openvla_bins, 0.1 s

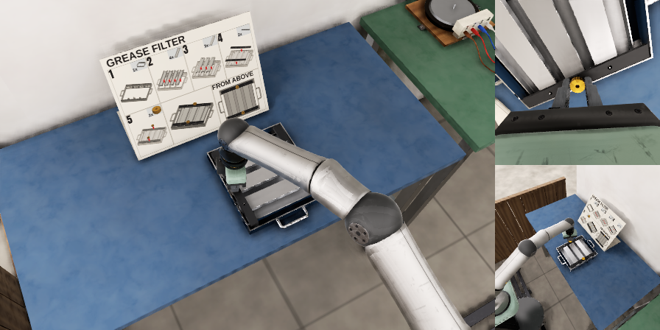R -35 46 1203, -3 51 86, 11 86 -50, 24. Base. Camera 1113, 3 -51 -86

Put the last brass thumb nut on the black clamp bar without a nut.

128 128 128 127 150 165 0 128 128 128
